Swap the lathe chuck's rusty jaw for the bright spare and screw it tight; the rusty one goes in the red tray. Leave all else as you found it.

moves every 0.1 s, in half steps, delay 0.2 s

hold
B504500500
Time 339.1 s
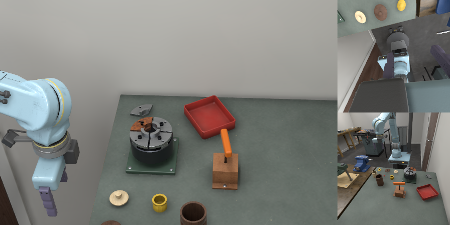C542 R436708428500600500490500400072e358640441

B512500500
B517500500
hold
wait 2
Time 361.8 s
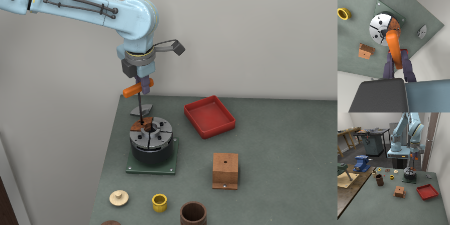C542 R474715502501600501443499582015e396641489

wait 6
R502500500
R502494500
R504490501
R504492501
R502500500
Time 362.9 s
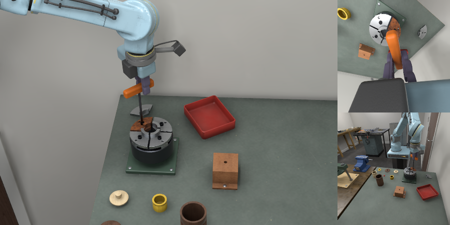C542 R474715502501600501443499582015e396641489

R500504500
R498504500
R496506499
R496506499
R498504500
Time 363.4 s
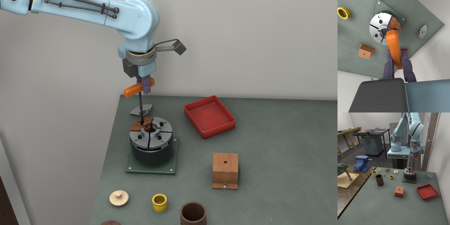C542 R475715502501600502443499582015e396641489

R500504500
R502506500
hold
R500504500
hold
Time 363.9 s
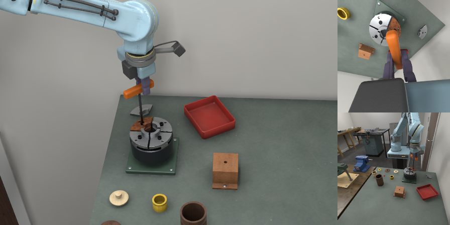C542 R474716502502600502443499582015e396641489

hold
R499504506500452500500
R497504512500404500500
R493502513500386500500
R491500510500386500500
R488500507500386500500
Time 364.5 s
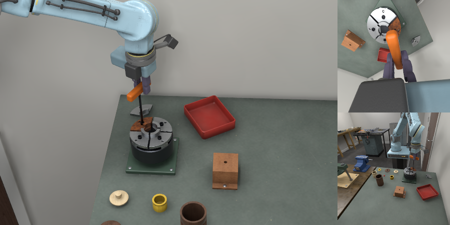C542 R474716504501600502412500547015e397640487

R488500505500386502500
R487500503498386500500
R486500499498384500500
R487500495500386500500
R487500493498386500500
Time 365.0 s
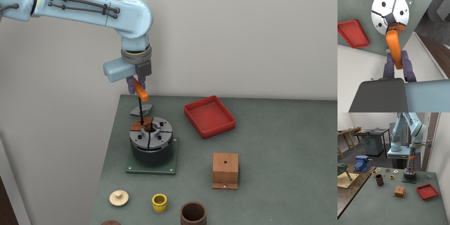C542 R471716506499600502411500454015e399638479

R490500491498388500500
R493502488498390500500
R495500486500390500500
R498502485500390498500
R500502485499390498500
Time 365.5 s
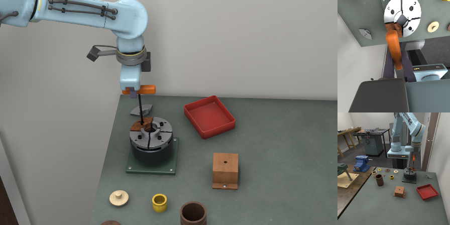C542 R468716503498600500509500400015e400636471

R503502486499392498500
R505502487499392498500
R509502488500394498500
R511502490500396498500
R513500491500394498500
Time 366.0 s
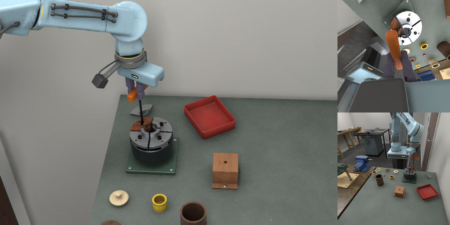C542 R468716500499600498590500456015e403635463

R514502495500396498500
R515502498500398498500
R515502500500398498500
R514502501500394498500
R514500503502400499500
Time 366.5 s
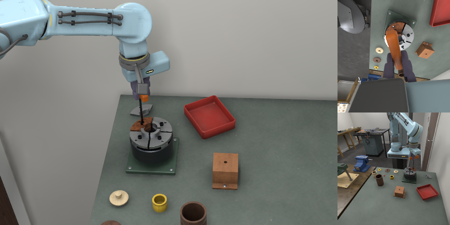C542 R471716498500600498586501551015e407638456

R509492504502442499500
R502484500500492498500
R496484499500544498500
R490492498500584500500
R488496499500602500500e484486513
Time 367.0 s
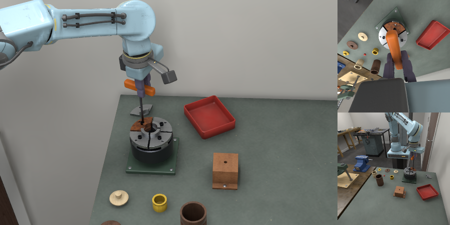C542 R473714499502600499552500585015e409640453

R485498500500604500500
R485500502500602500500
R486500505500604500500
R488500507500606502500
R492498508500604502500
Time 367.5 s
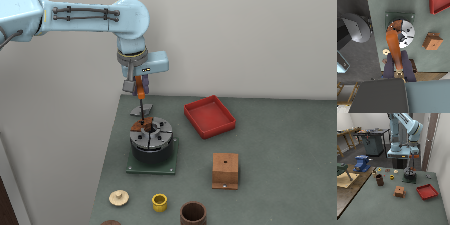C542 R469713499501600499600499507015e405636457

R493498511500604500500
R495500513500606500500
R497500514500610500500
R500500515500608500500
R503498513500608502500
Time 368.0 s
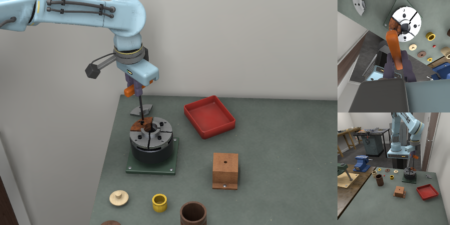C542 R467713501499600499559500420015e401634464

R505500512500608502500
R508500510500608500500
R510500509500610500500
R513500505500612502500
R514500503500616502500
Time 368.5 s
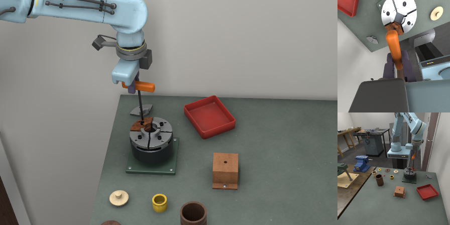C542 R469713505499600500461500408015e399635472

R514498501500614500500
R513498497500612500500
R514502495500614500500
R512500493500616500500
R509498490500614500500
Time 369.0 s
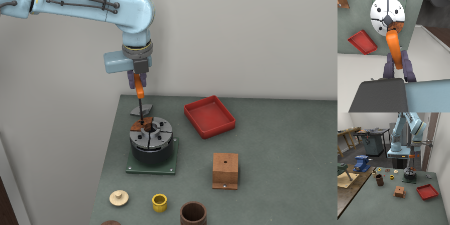C542 R472713505499600502400499491015e398638480

R507498487500616500500
R505502487500610500500
R502510490500576500500
R501520496500530500500
R500518500
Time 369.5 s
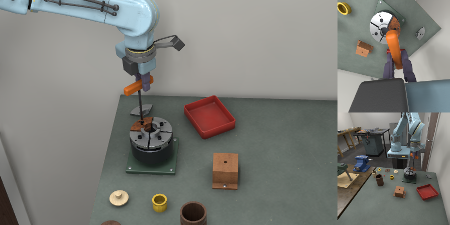C542 R474713502501600501442500582015e396640488

R500510500
hold
hold
R499502506500452500500
R497504512500404498500
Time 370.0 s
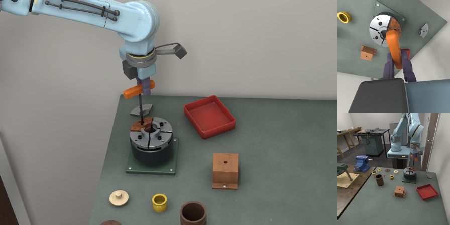C542 R474716502501600501448499585015e397641489

R493504513500386500500
R491504510500386500500
R490504508500384500500
R488504505500384500500
R487504503498386501500
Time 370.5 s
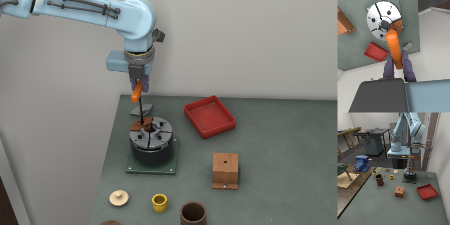C542 R473716505501600502401500512015e398639484

R485504500498384500500
R487504495498384500500
R487504493498386500500
R490506489498386500500
R493506488498388500500
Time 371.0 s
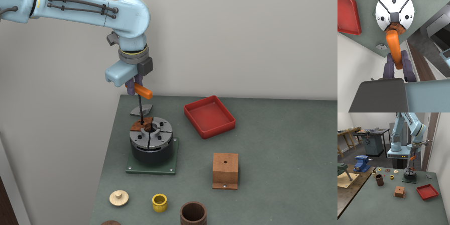C542 R469716505498600501443500418015e399637476

R495506486498390500500
R498506485500390498500
R500506484500390498500
R504506484499392498500
R507506487499390498500
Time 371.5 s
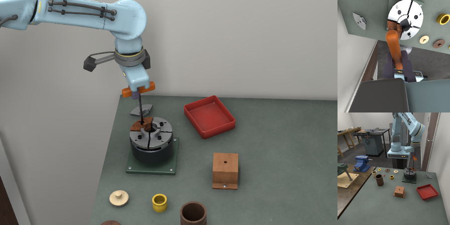C542 R467716502498600500543500410015e401635467

R509506488500394498500
R511506488500394498500
R513506491500396498500
R514506493500396498500
R516506496500396498500
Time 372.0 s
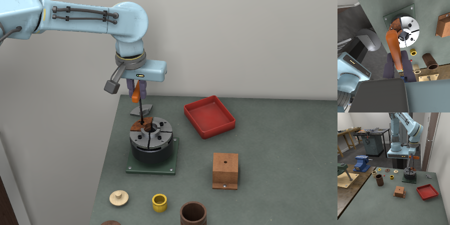C542 R469716499500600498599500490015e404636460

R515506498500396498500e521518472
R516506502500396498500
R516504504500402498500
R510496502500442498500
R502488499502492499500
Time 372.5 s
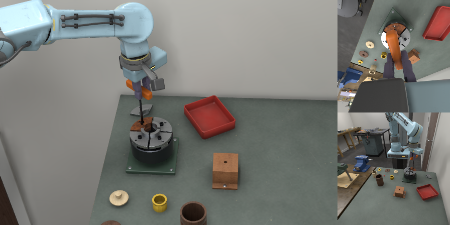C542 R472716499502600499564500577015e409640453

R497484497502544499500
R491492496500584500500
R488498499500602502500
R487498501500604500500
R487498503500606500500
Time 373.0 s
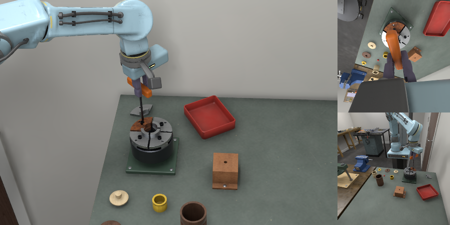C542 R471714498501600499582499558015e408638453

R486498507500606500500
R488500507500604500500
R491500510500604502500
R493500511500606502500
R497500514500606500500
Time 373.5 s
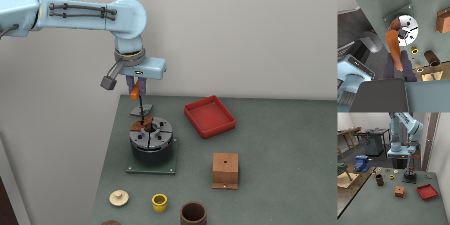C542 R468714500500600499593499463015e403635460

R497500514500608500500
R501500513500608502500
R503500511500608502500
R507500512500610500500
R510498511500610500500
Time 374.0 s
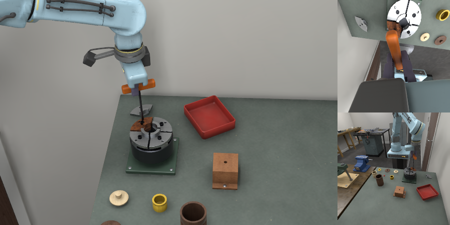C542 R468714503498600499517500401015e400634468

R510500509500610502500
R513500505500612502500e500508523
R514500503500616500500e499508522
R515500500500616500500
R513500497500614500500
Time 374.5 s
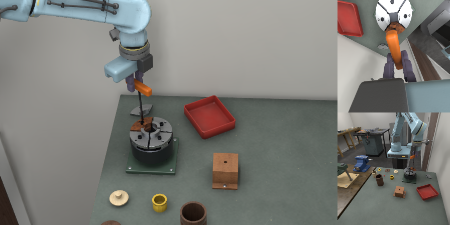C542 R470713505498600501422499437015e399636476

R514500495500614500500
R511498490500616500500
R509498488500614500500
R507500487500616500500
R505502487500612500500
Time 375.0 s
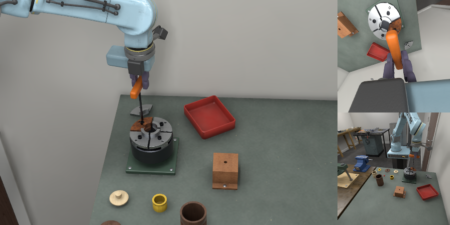C542 R474713504500600502408500539015e398639483

R500510490500576500500
R499520496
R500518500500506500500
hold
hold
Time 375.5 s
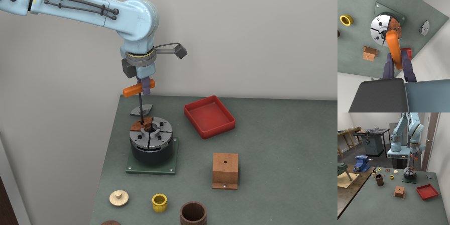C542 R474715501502600501453500588015e396641489

R499510506500456500500
R497510512500414500500
R495510511500400500500
R495510511500410502500
R500512502500482502500
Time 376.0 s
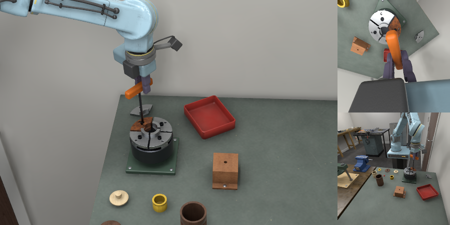C542 R474715503502600501422500563015e397640487

R504512493501558502500
R503512488500592502500
R501504488500592500500
R500502492498556500500
R500502498498522500500
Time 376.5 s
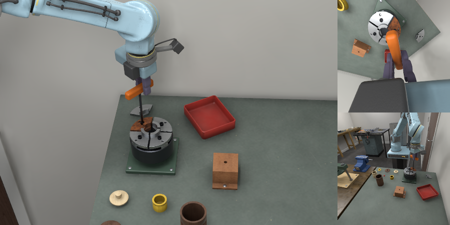C542 R474716502501600502438499579015e397641487

hold
hold
R499504506500450500500
R497506512500402500500
R495506511500384500500
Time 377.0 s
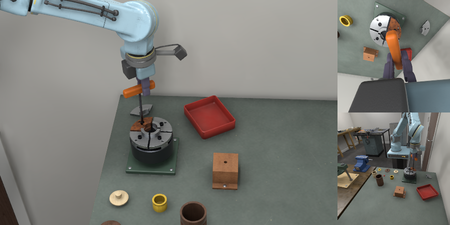C542 R474716502502600501450500586015e396641489

R493506511500382502500
R489506510500382502500
R488506507498384500500
R487506503498382500500
R488506499498382500500
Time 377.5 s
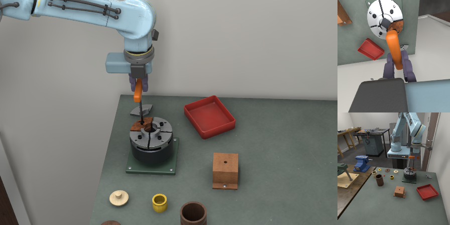C542 R472716505500600502400500497015e399639482

R487506495500382500500
R487506493498384500500
R490506491498384500500
R492506490498384500500
R495506486499388498500
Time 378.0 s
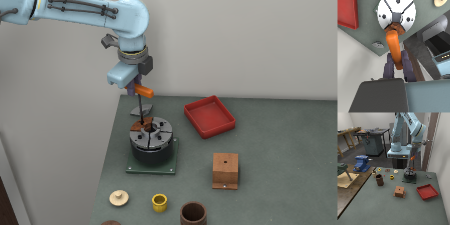C542 R469716505498600501446500416015e400636474

R496506484499388498500
R500506485499388498500
R504506484499386498500
R506506485500390500500
R507506487500392500500e517506465
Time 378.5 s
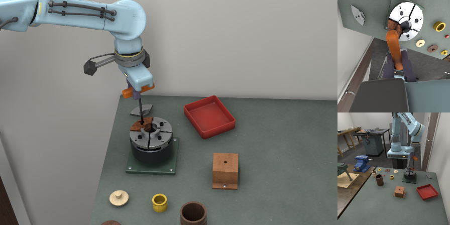C542 R467716502499600499556500417015e401635466

R511506488500392498500e517508465
R513506491500392498500e516510471
R514506493500392498500e517512473
R514506495500394498500
R515506498500392498500
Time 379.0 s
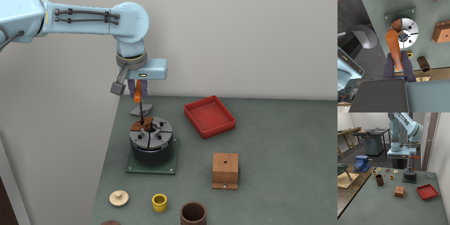C542 R469716499500600498600500502015e405637458

R516506500500394498500
R516506502500400498500
R510498502500440498500
R504488501500490498500
R497486497500544498500
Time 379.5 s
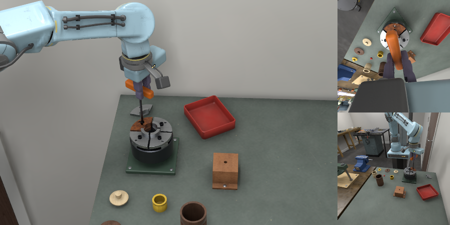C542 R472716499501600499557500582015e410640452

R491490496500582498500
R486496499500600500500
R487498503500602500500
R488498505500604500500
R488498505500604500500
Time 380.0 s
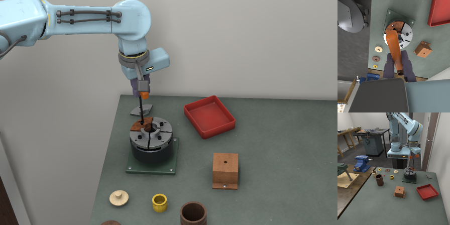C542 R470714498501600498594499535015e407638454

R488500507500606500500
R491500510500604500500
R495500513500606500500
R497500514500608502500
R499500514500608502500
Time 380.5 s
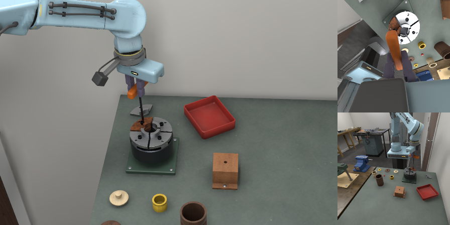C542 R468714500500600498580499441015e402635461

R501500513500608500500
R503500513500608500500e497504522
R508498510500610500500
R510500509500610500500
R510500509500612502500
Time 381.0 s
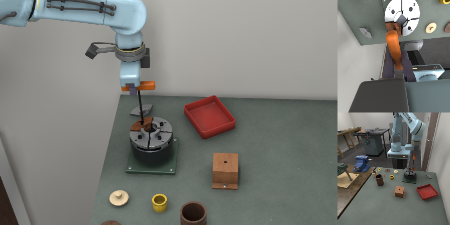C542 R468714504498600500491499400015e400635469

R513498507500612500500
R514500501500614500500
R515500500502616500500
R516500496502616500500
R512500493500614500500
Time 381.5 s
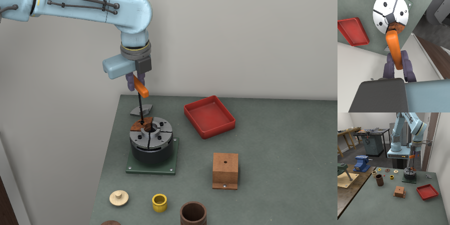C542 R471714505499600501408499460015e399637477

R510498492500614500500
R509498490500616500500
R505500487500614500500
R503502486500610500500
R500510490500576500500
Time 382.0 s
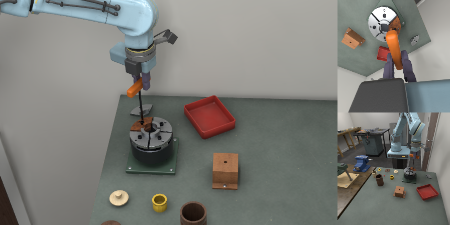C542 R474713503501600502423500563015e397639484

R499522496
R500518498500506500500
R502508500500500500500
hold
hold
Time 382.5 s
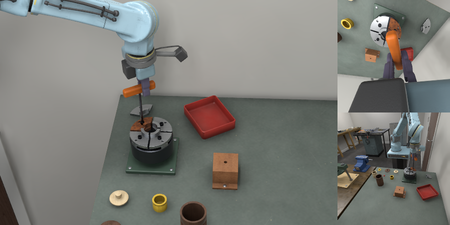C542 R474716501502600501458499591015e396641488

R500504506500450500500
R499504512500402500500
R495506513500384500500
R493506513500384500500
R489506510500384500500
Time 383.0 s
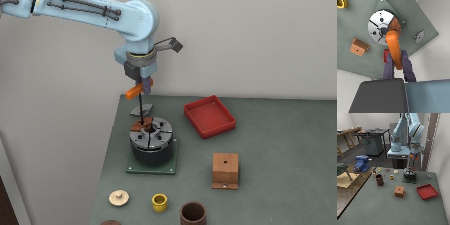C542 R474716503501600502422499562015e398640486

R488506507500384500500
R487506503500384500500
R487506501498382500500
R488506497498384500500
R487506495498380500500
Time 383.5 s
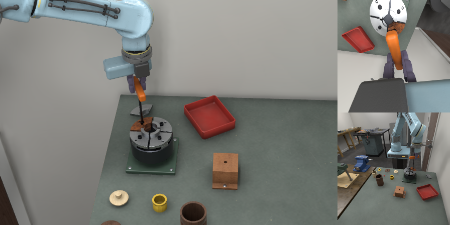C542 R471716506499600502408500461015e399638478

R490506491498384500500
R490506489498386500500
R493506488499386498500
R495506486499386498500
R500506485499388498500
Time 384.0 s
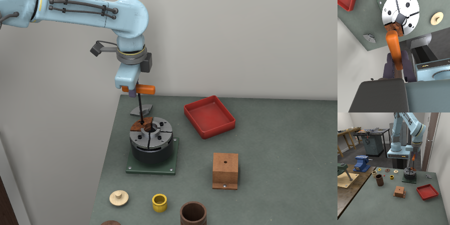C542 R468716504498600500491500400015e401636471

R504506484500390500500
R506506485500390498500
R507506487500392498500
R509506488499392498500e516508467
R513506491499392498500
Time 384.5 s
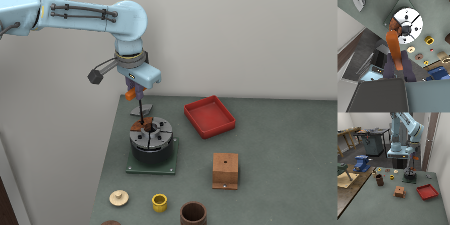C542 R467716500499600499581500441015e403635462

R515506491500394498500
R516506494500394498500
R516506496500392498500
R515506500500396498500
R514504501500402498500
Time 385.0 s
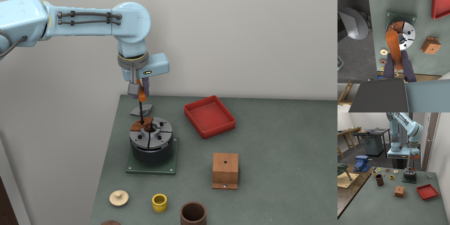C542 R470716499501600498593500536015e407638455

R512498501500436498500
R506488500502484500500
R499484498500538498500
R490490498499580498500
R485496500500600500500
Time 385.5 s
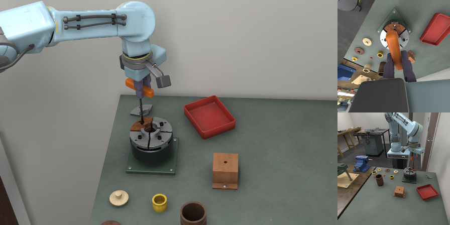C542 R472715499501600499565500576015e410641452

R487498503500604500500
R489498503500604500500
R488498507500604500500
R490500508500604500500
R491500510500604500500
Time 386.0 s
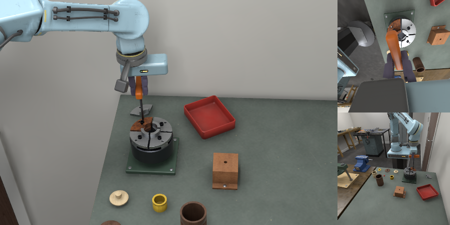C542 R469714499501600499600499492015e405636457

R495500513500604502500
R497500514500606502500e496502524
R499500512500610500500
R503500511500608500500
R505498514500606502500
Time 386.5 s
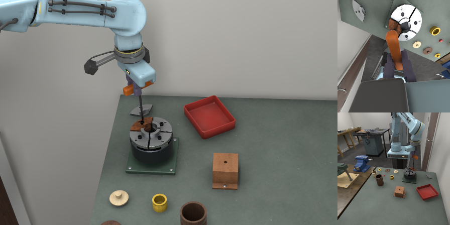C542 R467714502499600499547500412015e402635464

R507500512500608502500
R510500509500610500500
R511500507500612500500
R513500505500614500500
R514500503500614502500
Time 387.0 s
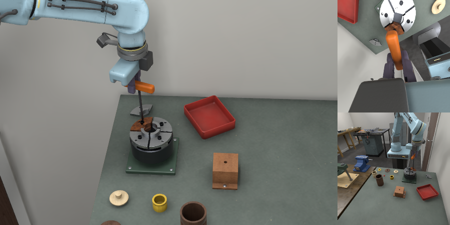C542 R469713505499600501448500415015e400636471

R515498500500616502500
R514500495500616500500
R512500493500614500500
R511498490500614500500
R509498488500616500500
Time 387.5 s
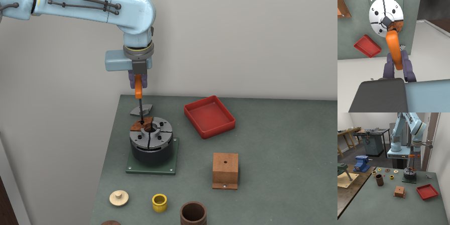C542 R473713505499600502400499506015e399638479

R505500487500616500500
R501502486500612500500
R500510490500578500500
R499520496500534500500
R500520498
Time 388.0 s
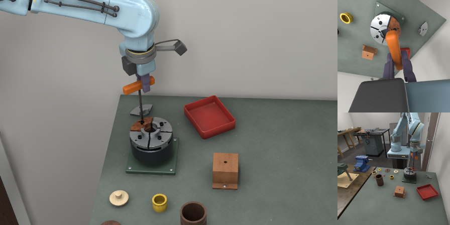C542 R474714502501600501456499590015e396640487

hold
hold
R500504506500450500500
R499506512498402500500
R497506514500386500500
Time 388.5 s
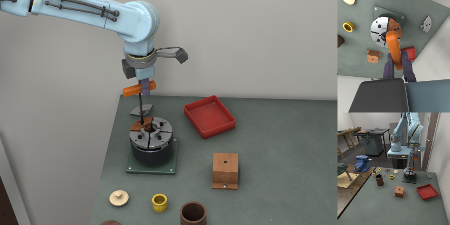C542 R474716501501600501459499591015e397641488

R493506513500384500500
R489506510500380500500
R488506507500382500500
R488506505498382500500
R487506503498382500500e511494466
